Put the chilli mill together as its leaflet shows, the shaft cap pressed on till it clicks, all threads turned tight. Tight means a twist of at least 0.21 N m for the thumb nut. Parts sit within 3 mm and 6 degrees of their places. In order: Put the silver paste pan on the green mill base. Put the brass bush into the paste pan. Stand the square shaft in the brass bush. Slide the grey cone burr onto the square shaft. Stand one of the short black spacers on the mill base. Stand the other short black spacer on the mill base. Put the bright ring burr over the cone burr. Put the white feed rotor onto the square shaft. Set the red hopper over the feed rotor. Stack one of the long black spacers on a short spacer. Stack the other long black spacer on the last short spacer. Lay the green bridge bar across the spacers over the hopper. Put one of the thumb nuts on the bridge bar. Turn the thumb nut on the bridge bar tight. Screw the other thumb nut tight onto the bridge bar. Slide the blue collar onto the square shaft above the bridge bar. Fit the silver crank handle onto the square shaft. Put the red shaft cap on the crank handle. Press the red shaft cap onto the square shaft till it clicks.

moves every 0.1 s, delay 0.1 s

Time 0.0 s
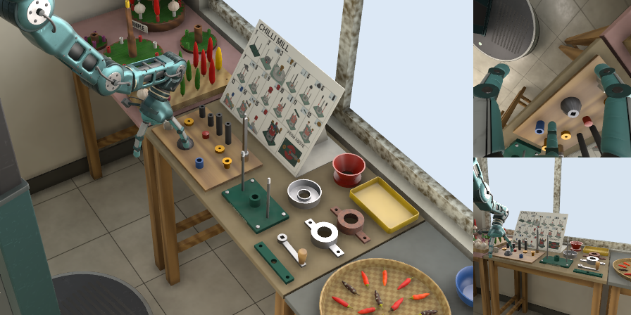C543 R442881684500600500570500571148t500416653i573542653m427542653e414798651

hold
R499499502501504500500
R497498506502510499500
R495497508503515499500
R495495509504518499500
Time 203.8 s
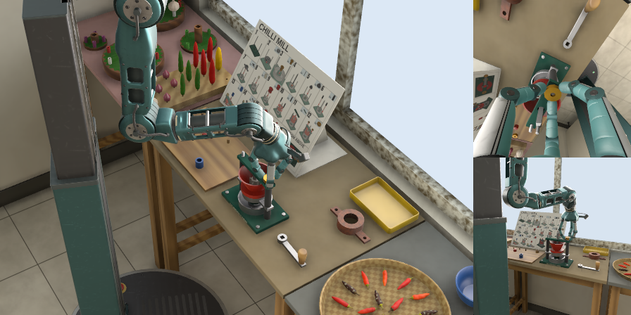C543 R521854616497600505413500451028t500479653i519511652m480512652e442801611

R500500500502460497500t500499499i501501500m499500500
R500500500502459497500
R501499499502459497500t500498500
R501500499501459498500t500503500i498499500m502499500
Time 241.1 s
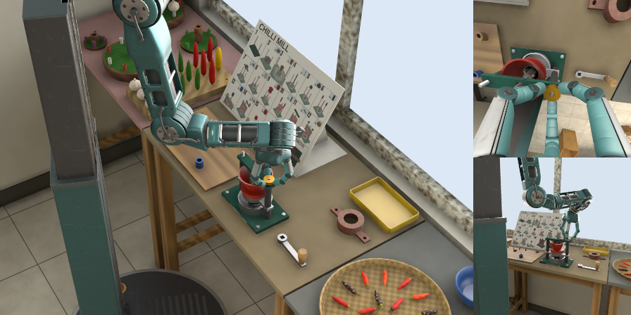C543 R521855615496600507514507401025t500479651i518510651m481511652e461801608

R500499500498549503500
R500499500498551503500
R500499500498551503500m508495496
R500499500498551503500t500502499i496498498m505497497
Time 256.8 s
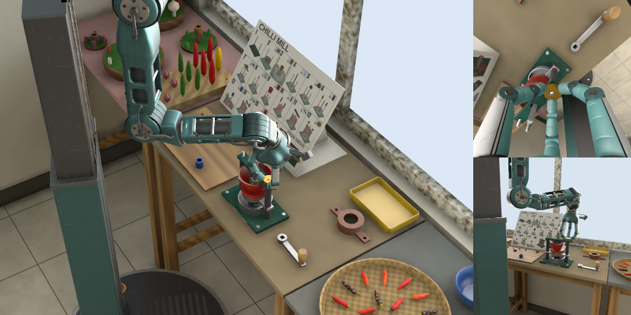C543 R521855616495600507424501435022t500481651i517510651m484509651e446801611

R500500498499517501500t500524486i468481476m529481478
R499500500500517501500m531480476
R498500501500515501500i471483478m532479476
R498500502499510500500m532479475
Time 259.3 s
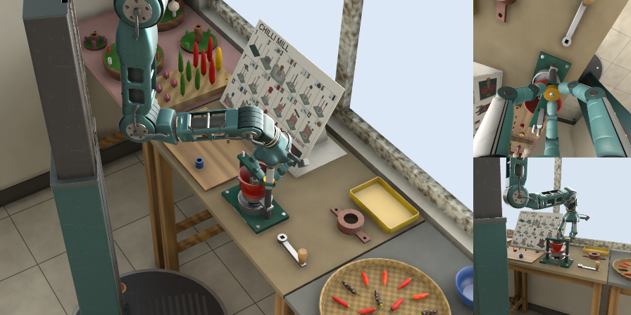C543 R521855615496600507409499459028t500479651i518511651m479512652e442801611

Ri498499499
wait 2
Rt500501500i497498499
hold
Ri497498498
R500501501
Ri496498498
Rt500501500
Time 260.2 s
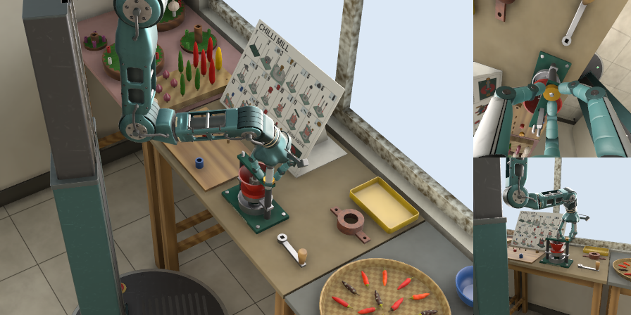C543 R521855615496600507409499459028t500478650i518510650m478513652e442801611

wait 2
R499489501500497500500
R499479502500492500500i495497499
R499475504500487499500t500502499
R498479505499483499500t500498501i503502502
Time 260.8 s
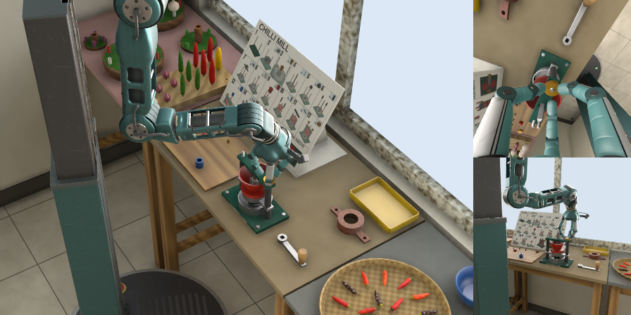C543 R521851616496600507411499455026t500479650i516509649m478513652e442801611

R495482507499481499500t500496501i507504502
R494485511500480499500t500495502i508504503m499501500
R492487515500480499500
R489489518500480499500t500496501i505503501m497501500
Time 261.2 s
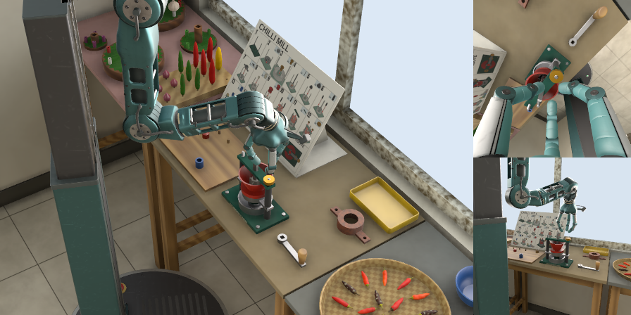C543 R519843619496600505426500433031t500476651i519511651m478513652e444801611

R486492522500481500500
R484494527500481500500
R481498532500481499500
R478502537500481499500
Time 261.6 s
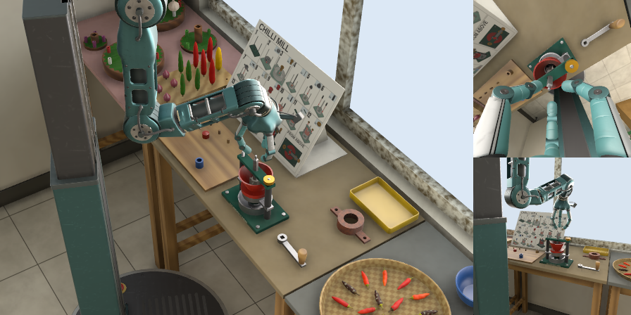C543 R514839628496600503448500415039t500472652i524514652m476514652e443801610

R475506542500481499500
R473508546501482500500
R471512548501484500500
R471514548501486500500
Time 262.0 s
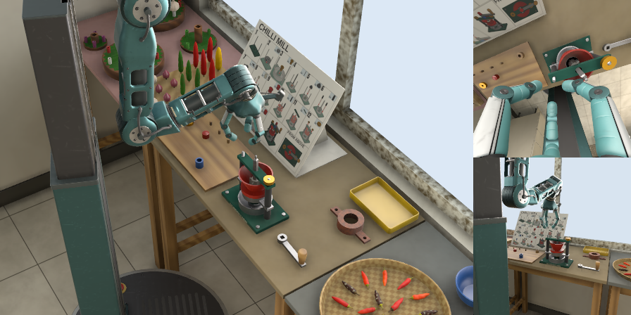C543 R504841645497600501473500404040t500472652i524514652m476514652e440801607

R472516548501487499500
R473516548501488499500
R472518548501489500500
R472519548501489500500
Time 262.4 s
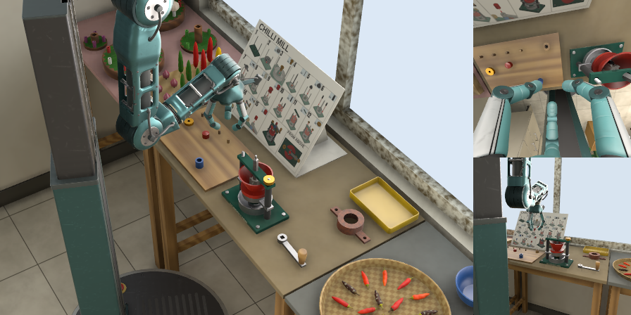C543 R492847665499600500493500400040t500472652i524514652m476514652e443801604

R473519548501489500500
R473520547500490500500
R474522546500490500500
R474524546501490500500
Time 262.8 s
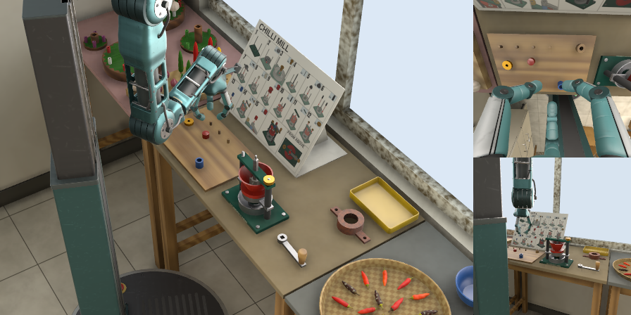C543 R480856685499600500509500400040t500472652i524514652m476514652e450802610

R475527545501490500500
R475530543501490500500
R478534539501491500500
R481537534501493500500
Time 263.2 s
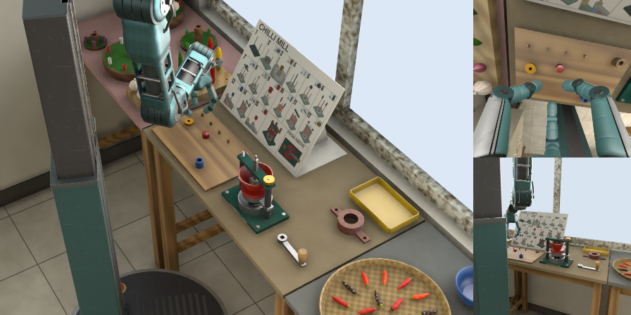C543 R469867704500600499525499403040t500472652i524514652m476514652e454800624

R487537524501495500500
R493533515501497500500
R498520506
hold
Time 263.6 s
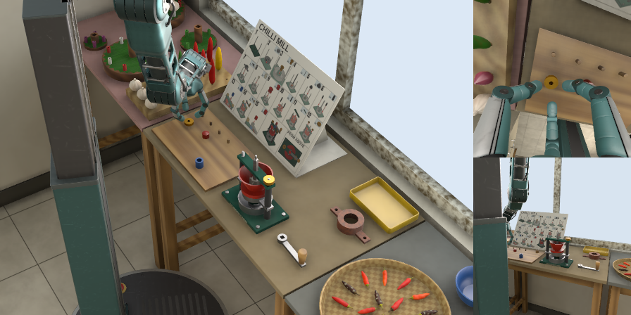C543 R462882714500600499533499406040t500472652i524514652m476514652e456796639

hold
hold
hold
hold
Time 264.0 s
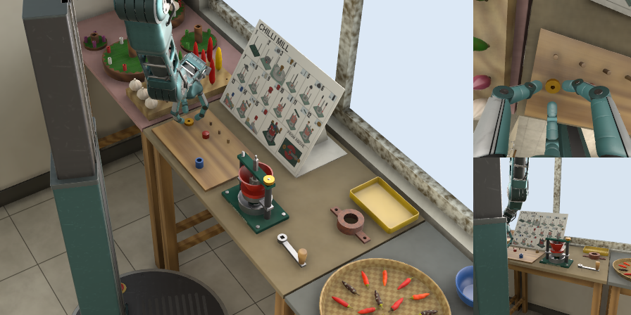C543 R462883715500600500533500406040t500472652i524514652m476514652e456796640

R500507500
R500514499t500503500i498499500m502499500
R500514500t500505500i496498500m504498500
R500510500
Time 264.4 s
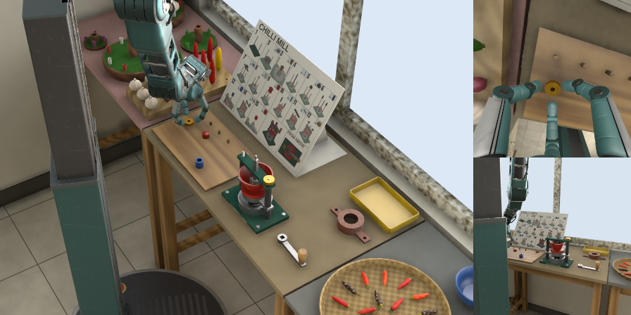C543 R462887714500600500533500406038t500473652i524514652m476514652e457795643

Rt500505500i496498500m504498500
R500502499t500505500i496498500m504498500
Rt500505500i496498500m504498500
Rt500500501i496498500m504498500
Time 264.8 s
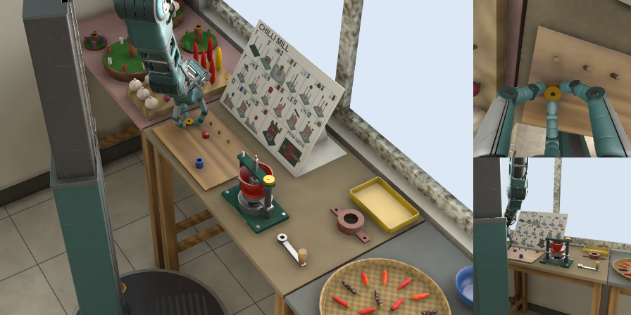C543 R462889715500600500533500406028t500479652i520512652m480511652e457794645

Rt500501500i499499500m501500500
Rt500504498i495497498m505497498
Rt500508496i491495495m509495495
Rt500510495i489493494m511494494
Rt500509496
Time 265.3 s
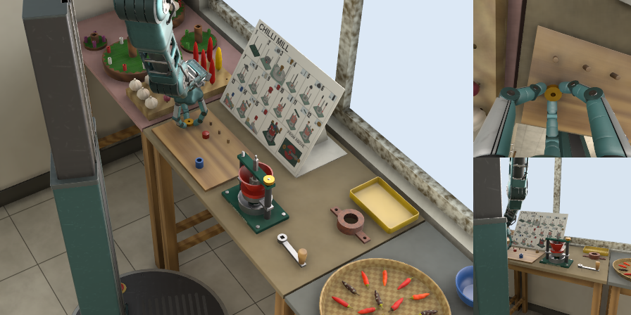C543 R462889715500600500533500406025t500481652i519511653m482510652e457794644

hold
R501498499t500506498i491495496m508495497
R506490491500499500500t500505498i493496496m506496497
R511482480i493496497
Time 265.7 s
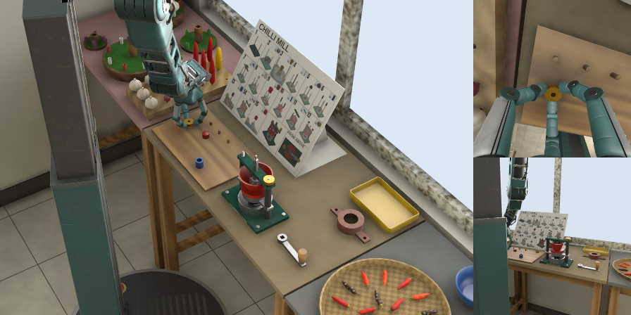C543 R463889714500600500533500406024t500481652i518511652m483510652e457794644

R517477469500499500500
R521475462500498499500t500507497i492495496m508495496
R523475460500498499500i490494496m509495496
R523475460500498500500t500508497i489493495m510494496
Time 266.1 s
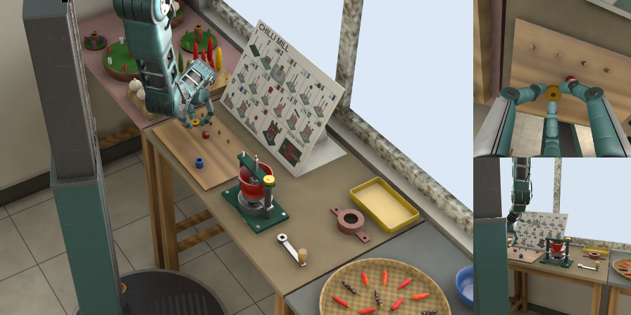C543 R469880703500600500535500406024t500481652i519511652m482510652e456800627

R523476461500498500500
R523476461499498500500
R524476460499498499500m510494495
R524476460499497499500
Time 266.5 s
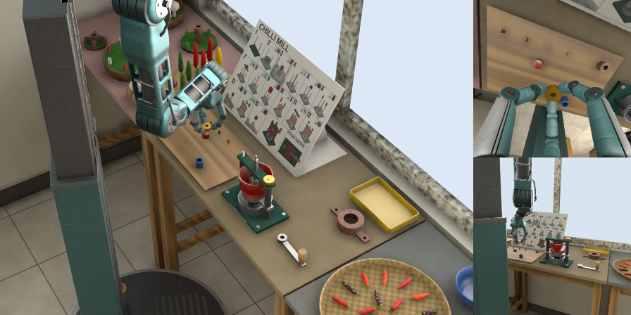C543 R480868684500600501538500407024t500481652i518511652m482510652e450802611

R523476460
R523476461499498500500
R524477460499498500500
R525477460499497500500
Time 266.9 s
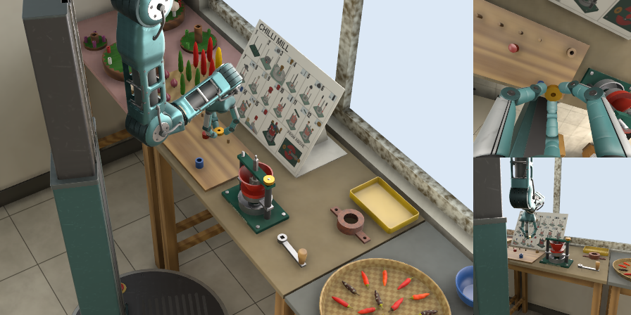C543 R488859669501600500540500408024t500481652i518511652m483510652e447801607

R525478460
R525479460499498500500
R523484462499498499500
R521490466499498499500
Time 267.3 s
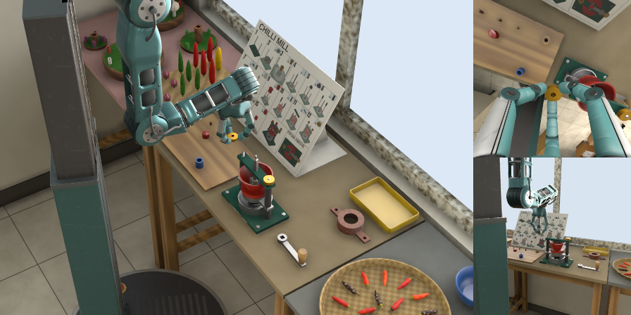C543 R498850652501600500543500410024t500481652i518511652m483510652e446801608

R514501479499498500500
R507509492
R502508499
R500503500
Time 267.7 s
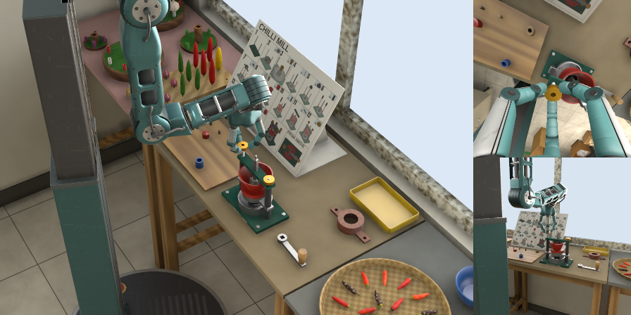C543 R504850642501600500545499411024t500481652i518511652m483510652e448801610

Rt500507497i491494496m508495496
R500500500t500505498i493495497m506496497
Ri493495497
R500501500501500501500i493495497
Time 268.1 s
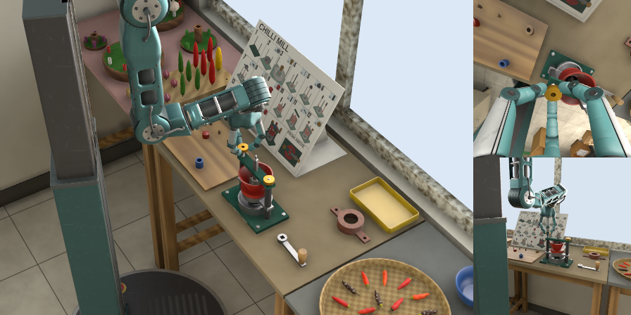C543 R504850642501600499545499411024t500481652i519511652m482510652e448801610

R500502499501500502500i493495497
R500503499
R500504500
R500505500
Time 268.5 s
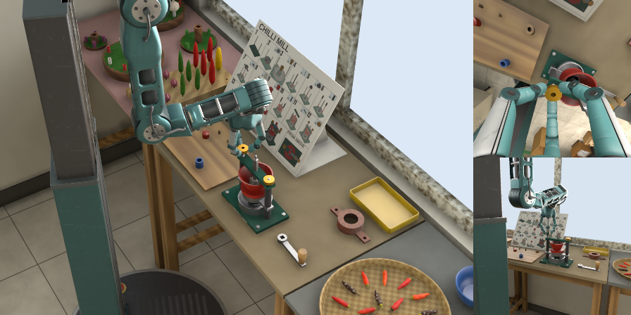C543 R504851642500600500545501411024t500481652i519511652m482510652e449802610

R500504500
R500504500
R500504500
R500504500
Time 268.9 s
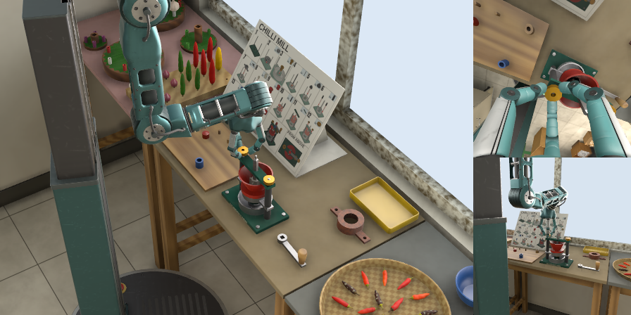C543 R504853642499600500545501411024t500481652i519511652m482510652e448802610

R500504500
hold
Rt500506497i492494496m508496496
Rt500507497i491493495m509495496
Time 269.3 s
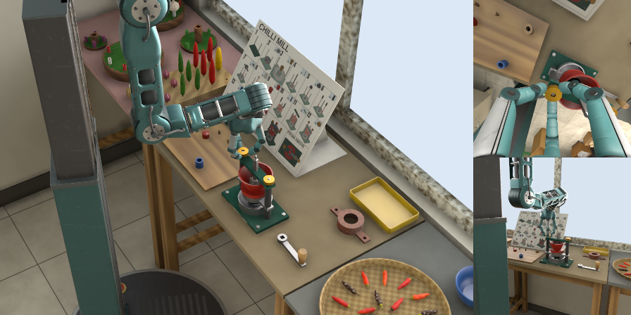C543 R504854642500600501545501411024t500481652i519511652m482510652e448801610

Rt500508497i490493495m510495496
R500501500500503500500i490493495
R500501500500520500500i490493495
R500502500500537500500t500506498i492495497m508496497
R499502499500546501500t500502499i497498499m503499499
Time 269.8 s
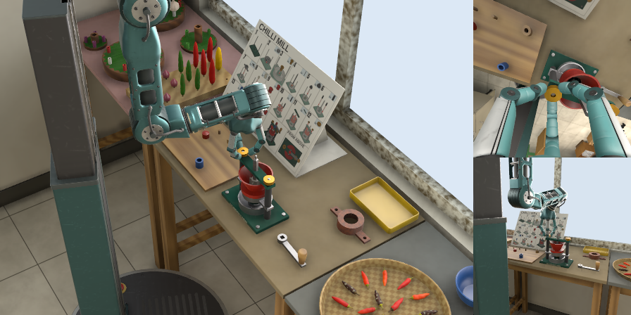C543 R504854642500600500528500404024t500481652i518510652m482510652e444801609

R499501499499545500500t500499500i501500500m499500500
R499500500496525497500t500499500i501501500m499501500
R499499501492501494500t500498500i501501500m498501500
R500499500493481496500t500498500i501501500m497501500
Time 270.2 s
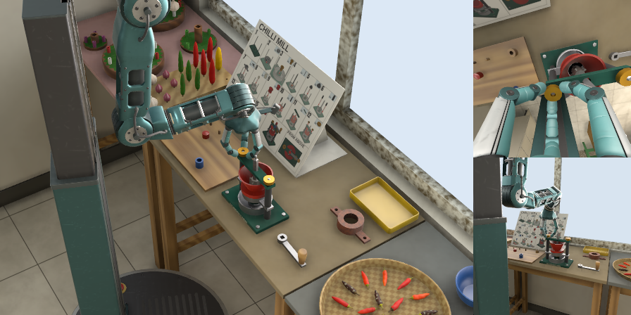C543 R504854642501600498482498402027t500479653i520512652m482511652e437801606

R500499500496470500500m499501500
R500500500498465502500
R501500501498464503500t500503500i498499500m502499500
R501500500498465503500t500504500i496498500m503498500
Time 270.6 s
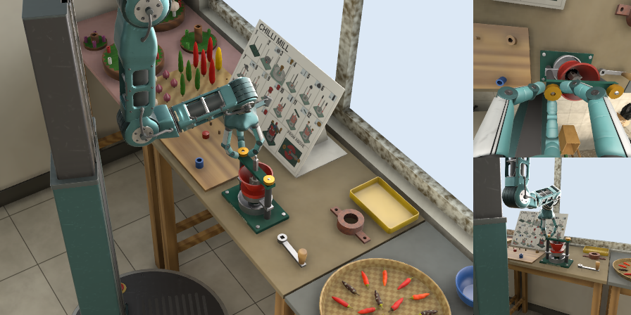C543 R504854642506600492519491402030t500477653i521512652m480512652e442801607

R500500500499470503500
R500500500500499501500t500502499i498499499m502499499
R500500500501531498500t500505497i494497497m506497497
R499500499502548496500t500507496i492495495m509495495
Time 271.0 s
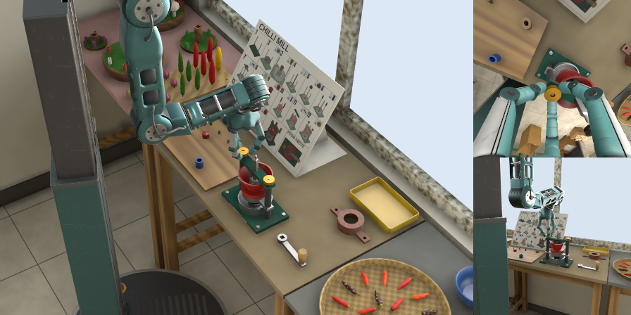C543 R504854642505600492549491414026t500480653i519511653m481511653e448801609

R499499499503552496500t500506497i494496496m508495496
R499499500503552496500t500506497i493496496
R499499500503551495500t500505498i494497498m506496498
R499499500503549495500t500502499i498499499m502499499
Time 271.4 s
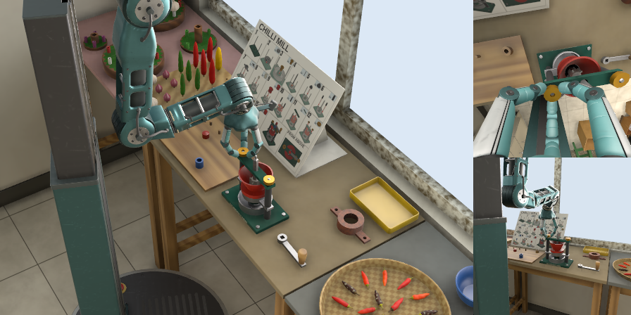C543 R504854642504600492480493402024t500480652i518511652m482510651e437800605

R499499500503545496500t500499500i501500500m499500500
R499499500501516498500t500499500m499501500
R499499500499481500500t500498500i501501500m498501500
R500500500498459503500m498501500
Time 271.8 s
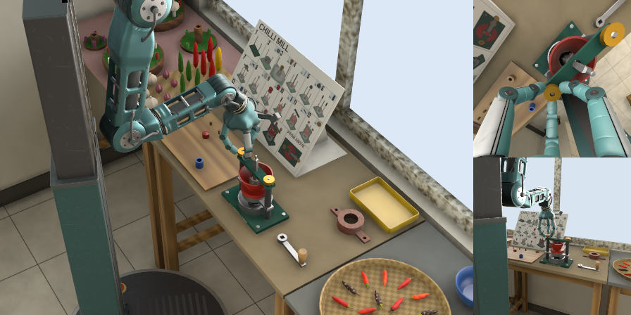C543 R504854642504600492433497426027t500478652i520512652m481511651e433799600

R500500501498452504500m499500500
R501500501498449504500t500501499
R501500500497449504500t500501500m498501501
R501499500497449504500t500504500m502499501
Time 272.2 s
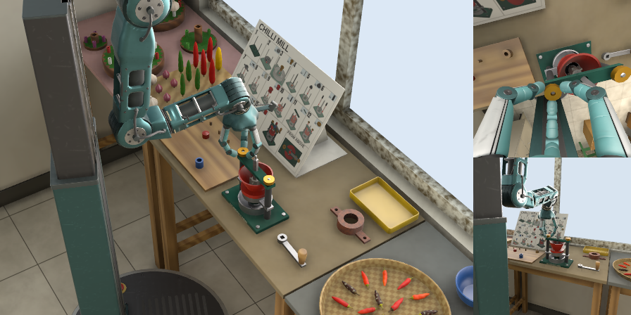C543 R504854642505600492492492401030t500477652i521512652m480512651e438801606

R501500500498450504500
R501500500499475502500m504498500
R500500500501514499500t500501499i498499499m501499499
R500500499502542497500t500504498i494497498m506496497
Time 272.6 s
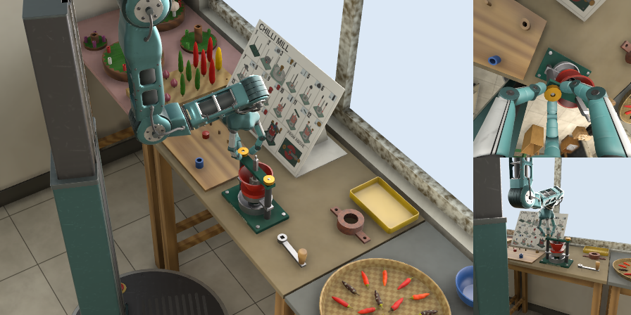C543 R504854642505600492551491414028t500480652i521512652m480511653e448801609

R500499499502551496500t500507497i490494496m510494495
R500499499502551496500t500508497
R500500500503551496500
R499500500503550496500t500504498i496498498m504498498
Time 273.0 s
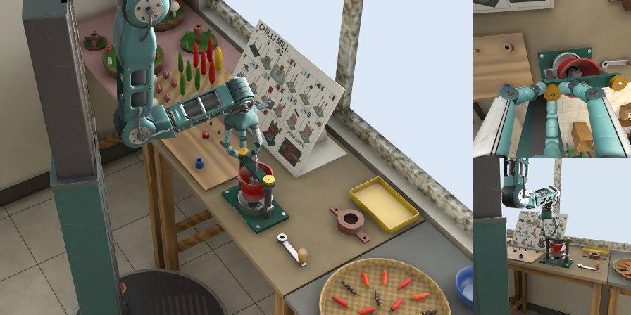C543 R504854642504600492478493403024t500480652i518511651m482510652e436800604

R499499499502547495500t500499500i501500500m499500500
R499499500502529496500t500498500i501501500m499501500
R499500500500494499500t500498500i502501500m498501500
R499500499498466503500
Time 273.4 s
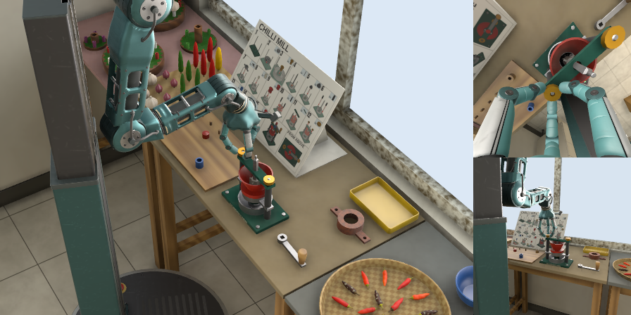C543 R504854642505600493432498426027t500479652i520512652m481511652e432799600

R500500500497453504500
R501500501497450504500i499500500
R501500501498449504500t500499500
R501500500498449504500t500503500i501501501m502499501
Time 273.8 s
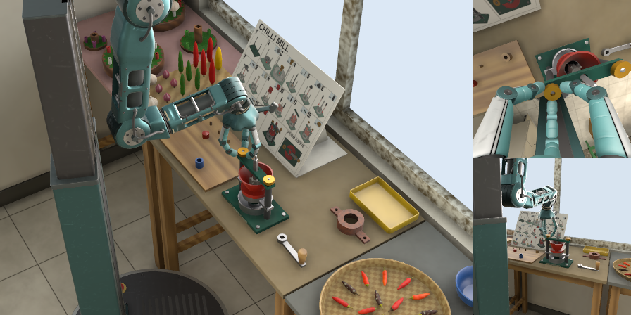C543 R504854642505600492494492401030t500477652i521512652m480511652e440801607

R501500500498449504500t500504500
R500500500498455504500m503498500
R500500500498474503500t500501499i497498499m502499499
R501500500499491501500t500503498i493496497m507496497
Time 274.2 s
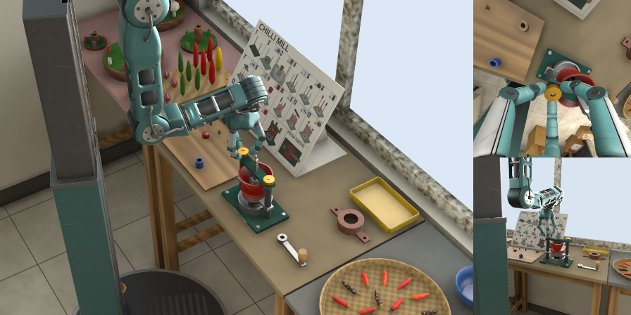C543 R504854642505600493553491416028t500480652i521512652m481511653e448801610

Rt500505497i490494496m509495495
Rt500504498i493496497m507496496
R500500500500507499500
R500500500501525498500t500503499
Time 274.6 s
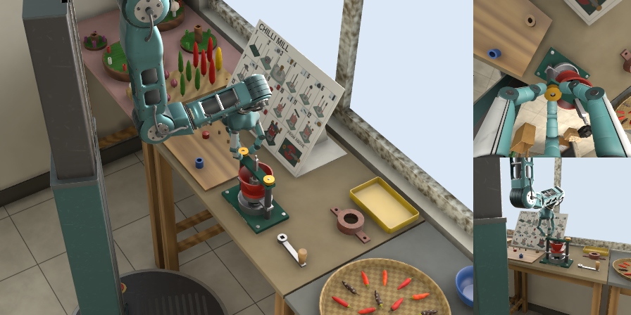C543 R504854642505600493560491420025t500481651i519511652m482511652e450802610

R501499500502542497500
R500499500502549496500
R500499500502550495500t500504498m507495497
R500499500503551495500t500505498i493496497m508495497
